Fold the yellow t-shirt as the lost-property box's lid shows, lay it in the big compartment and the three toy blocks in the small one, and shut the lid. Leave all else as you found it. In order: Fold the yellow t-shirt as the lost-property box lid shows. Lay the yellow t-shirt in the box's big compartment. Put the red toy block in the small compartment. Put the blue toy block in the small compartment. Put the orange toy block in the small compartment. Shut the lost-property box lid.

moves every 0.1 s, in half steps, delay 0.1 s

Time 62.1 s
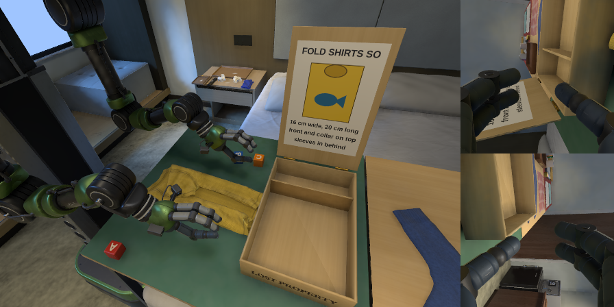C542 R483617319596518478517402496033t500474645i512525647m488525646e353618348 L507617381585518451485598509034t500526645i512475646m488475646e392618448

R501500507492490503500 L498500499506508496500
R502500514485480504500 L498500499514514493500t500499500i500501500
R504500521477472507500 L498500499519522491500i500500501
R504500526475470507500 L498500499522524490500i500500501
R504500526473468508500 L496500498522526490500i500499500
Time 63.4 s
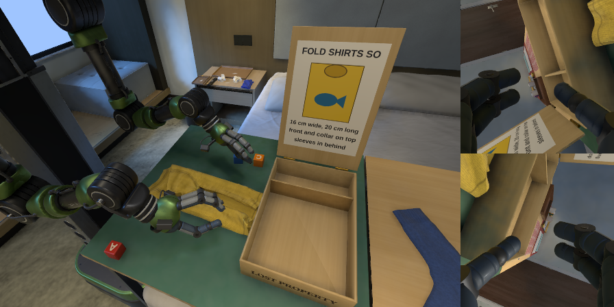C542 R485619329595526514519410539032t500475646i512524647m488524646e356618347 L506618378566525429508591540033t500525645i512475646m488476646e395618447

R498504523473466508500t500501500 L491504491525532487500
R497506523473466508500 L491504491525532487500
R497506521471464507500 L489506491525534487500i500499500
R496508520472464505500 L488506493525534487500t500499500i500500501m500501500
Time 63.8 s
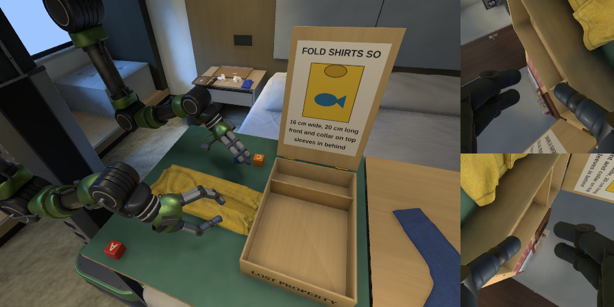C542 R485620333591533527513417555032t500475646i512524647m488524646e358618346 L504619377555532423522584550032t500525645i512476646m488476646e397618446

R496506518473466506500 L487506494525534487500
R495506515473466506500 L489506495525534487500i500501500
R495506515473466506500 L489506495525534487500
R496508514473466506500 L489508495524534486500
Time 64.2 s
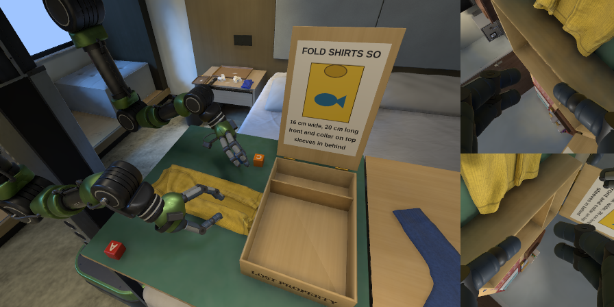C542 R484621336583540538504427568032t500475646i512524647m488524646e360617346 L502621375543539419537574556031t500525645i512476647m488476646e399617445

R495508511473466506500t500501500 L489508495524534486500t500499500i500501500
R496508509473468506500i500499500m500499500 L488508497526534485500t500499500
R494506508474468504500 L490508498526534485500t500500501
R495506507474468504500 L492508499526534485500t500501500
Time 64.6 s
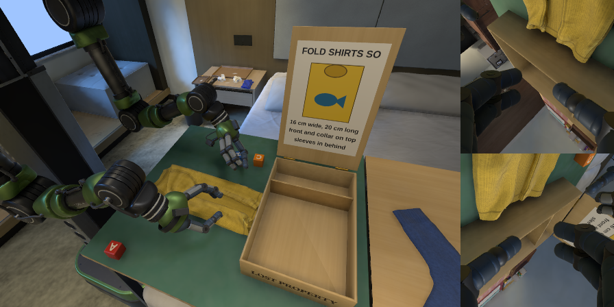C542 R483623338574549546492438578031t500476646i512524647m488524646e363617345 L501623374531548418553563556030t500524645i512477647m488476646e401617444

R496506505474468504500 L491508500525534487500
R497508503473468506500 L493508501525534487500
R497508503473468506500 L493510501525534487500
R498510504473468506500 L495510502526536485500
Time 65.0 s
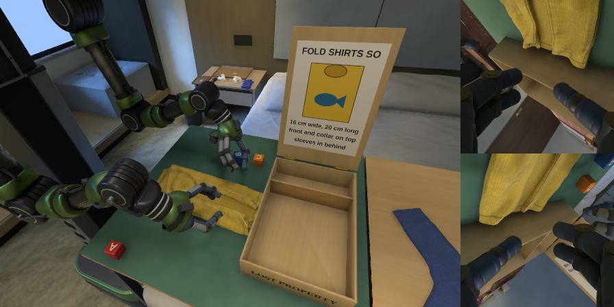C542 R483624339564557551479449583030t500476646i512523646m488523646e365616344 L499624374519558421568551553031t500525645i512477647m488476646e404616443

R498512504473470506500 L496512500526536485500
R501514503473470506500 L496514500526536485500
R501516503473470506500 L496516498525536487500
R504516502473470508500 L497518497525536487500
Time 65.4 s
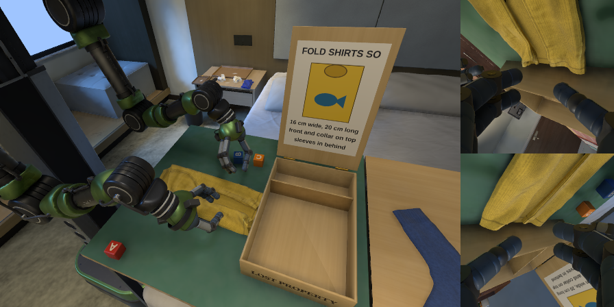C542 R482627340553567552466460585030t500476646i512523646m488523646e369615344 L498627375509568427581538545031t500525645i512477647m488476646e407615441

R505518502473470508500 L500518496527536488500
R507518503470470509500 L500520496527536488500
R507520503473470508500 L502518495526536485500
R509520504472470509500 L502520495525536487500
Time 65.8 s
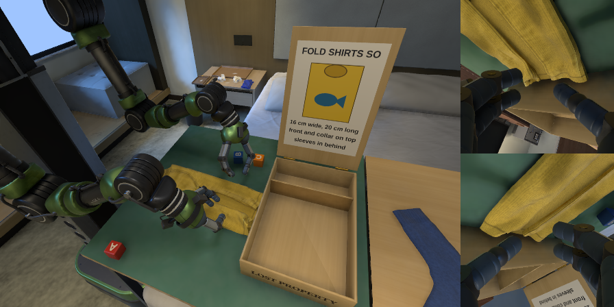C542 R483630340542576549454472584030t500476646i512523646m488523646e373614344 L498630374500577437591527533031t500525645i512477647m488476646e410614439

R509520504473470508500 L503518493525536487500
R511520505472470509500 L504518491525534487500
R512520503472472509500 L504518491525534487500
R514518504472472509500 L505518489525534487500
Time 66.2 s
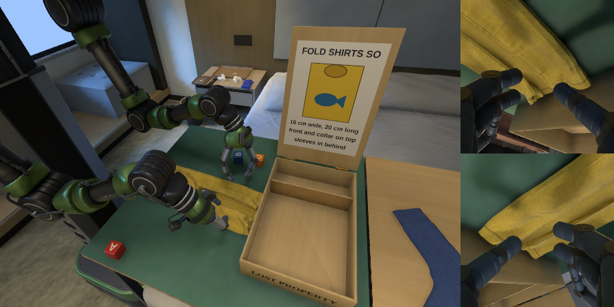C542 R485634340530585543441482579030t500476646i512523646m488523646e377612344 L499633373494586449597517517031t500525645i512477647m488476646e413613437

R513518506474472510500 L507516488525536487500
R513516506474472508500 L507516488525536487500
R515514506474472508500 L508514486525536487500
R515514506474474508500 L508512486523534488500
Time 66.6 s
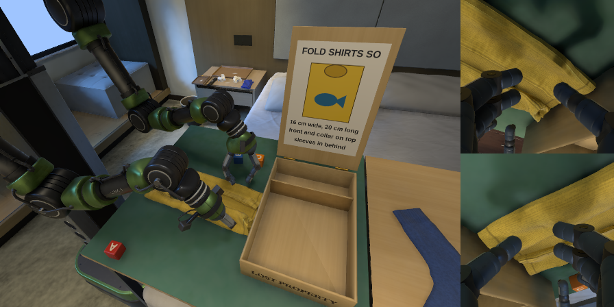C542 R487637341520592533430489571030t500476646i512523646m488523646e382610345 L500637372492592463600509500031t500525645i512477647m488476646e416611434

R517510505474474508500 L509512484523534488500
R515510506474474508500 L509510484523534488500
R516508507474474508500 L508510482523534488500
R516508507474476508500 L509510480523534488500
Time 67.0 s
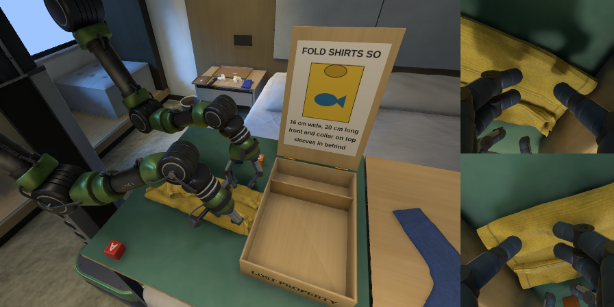C542 R489639341511597522421495561030t500476646i512523646m488523646e386608346 L502639370492597477598504482031t500525645i512477647m488476646e419609430

R516506507477476507500 L511506481521532487500
R513504506
L503500493507512494500
hold
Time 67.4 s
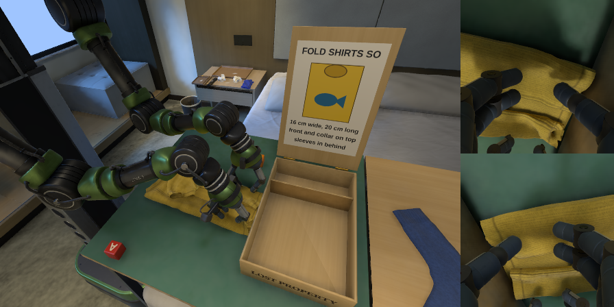C542 R492641342505599511414499551030t500476646i512523646m488523646e390606348 L504641367495599489594501465031t500525645i512477647m488476646e421607427

R497498501498498499500
hold
R498498499
hold
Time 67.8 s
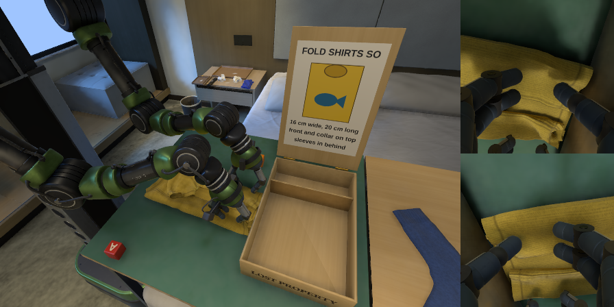C542 R492641342505599509413499549030t500476646i512523646m488523646e390606348 L504640367496599490593501463031t500525645i512477647m488476646e421607426

hold
hold
R499498502 L498500504
hold
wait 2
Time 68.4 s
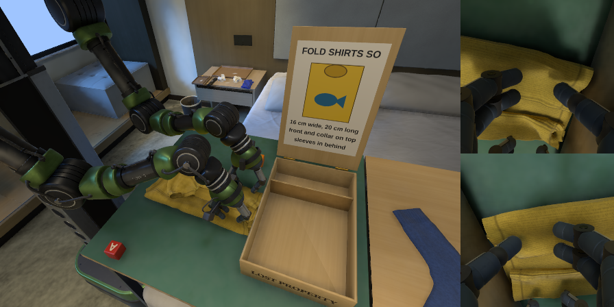C542 R492641342505599509413499549030t500476646i512523646m488523646e390606348 L504641367495599490593501463031t500525645i512477647m488476646e421607427

hold
R499504502 L498504499
R499510502 L498510499
R499514502 L497514497
R497516501500502500500 L497516497
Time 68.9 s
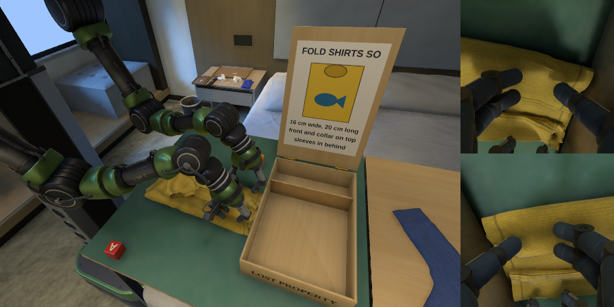C542 R492641342505599509413499549030t500476646i512523646m488523646e390606348 L504641367495599490593501463031t500525645i512477647m488476646e421607427

R497516501 L497516497
R497516501 L497516497
R499514502 L499514497t500499500
R499512502 L498512499
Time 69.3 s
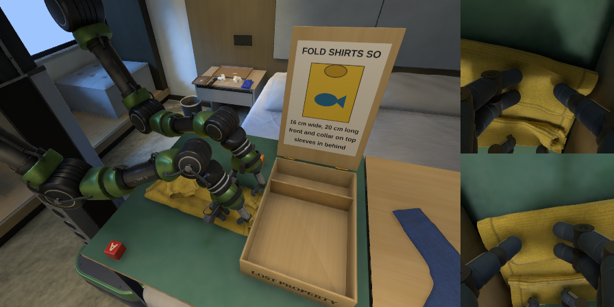C542 R492644343505599509413499550030t500476646i512523646m488523646e390606349 L504644367495599490593501463031t500525645i512477647m488476646e420607427

R497510501 L498510499
R497510501 L497508501
R497510501 L497508501
R497510501 L497508501
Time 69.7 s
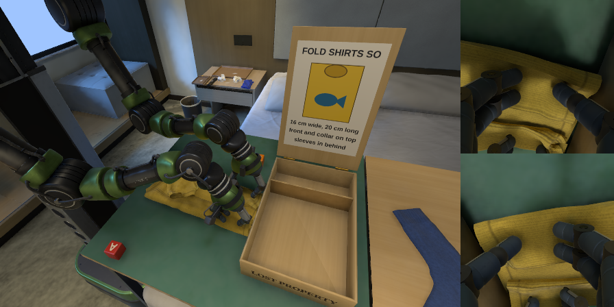C542 R492646343505599509413499550030t500476646i512523646m488523646e389607349 L504646366495599490593501463030t500524645i512477647m488476646e420607427

hold
Lt500498500i500502500m500503500
Rt500505498i500496499m500497499 L497502501t500495499i500503499m500503499
R495502502t500511496i500492498m500492498 L495502502t500490497i500508498m500507498
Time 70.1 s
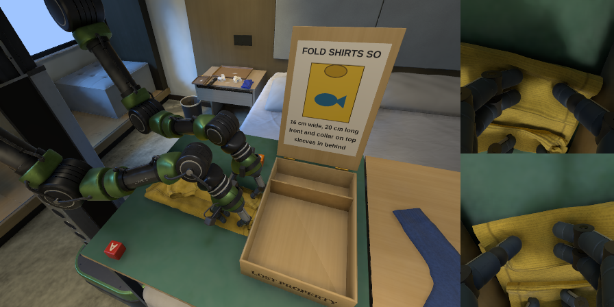C542 R492647343505599509413500550030t500476646i512523646m488523646e389607349 L504647366496599490593501463029t500524645i512478646m488477646e420608427

R493502501t500518493i500487496m500487496 Lt500483493i500514496m500513496
R492502503t500520492i500484495m500484495 L492500503t500481492i500516495m500515495
R492500503t500516494i500486496m500486496 Lt500485494i500513496m500513496
R492498503i500490497m500490497 L492498503t500490496i500510497m500510497
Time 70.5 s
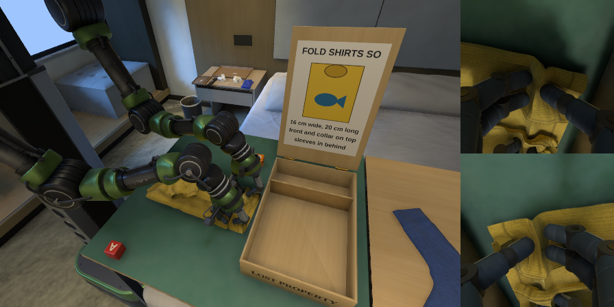C542 R492647343505599509413499550003t500492640i512512643m488512643e389607349 L503647367495599490593501464003t500508640i512489643m488488643e419608427

R492498503t500509497 L492498503t500492497m500508498
R492498503t500510496i500491497m500490496 L492500503t500491497i500510497m500509498
Rt500511495i500490496m500489496 L492500503t500489496i500511496m500510497
R494500504t500511495i500489496m500488496 L494500504t500488495i500512495m500510496
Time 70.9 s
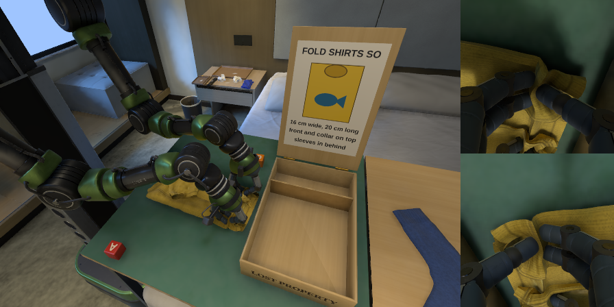C542 R491647343505599509413499550000t500493640i512510643m488511644e388607349 L502647367496599490593501463000t500507640i512490644m488490644e419608428

R494500504t500512495 L494500504t500487494i500513495m500511495
R492500503 L494500504
Rt500513494i500489496m500488495 L492498503
R493500501m500487495 Lt500487494m500512495
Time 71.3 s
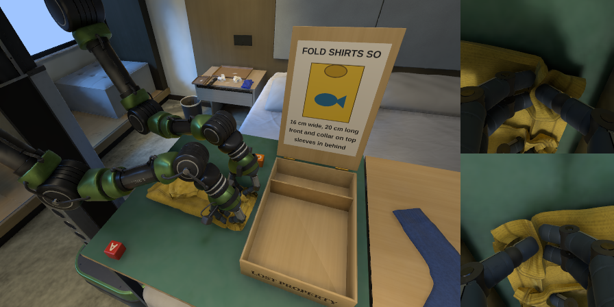C542 R490647344505599509413499550000t500493641i512510644m488511645e387608349 L501647367495599490593501463000t500507641i512490645m488491644e418609428

R495500502i500488495 Li500513494
Rt500513494 L497500501i500514494
Ri500488495m500486494
Rt500514493 Lt500486493
